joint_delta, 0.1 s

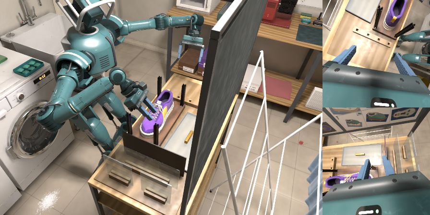R joints 83 78 -56 118 -106 83 41, 484 -366 301, 66 -3 -75, -5 -100 0, 35. L joints 87 41 -64 76 -73 95 -51, 539 177 250, -1 -50 -86, -100 0 1, 110. Torso joints 390. Base. Camera 706 -1061 1028, -18 70 -69, 96 27 2

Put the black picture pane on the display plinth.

R537507427479496500515500 L501500500500501501500500
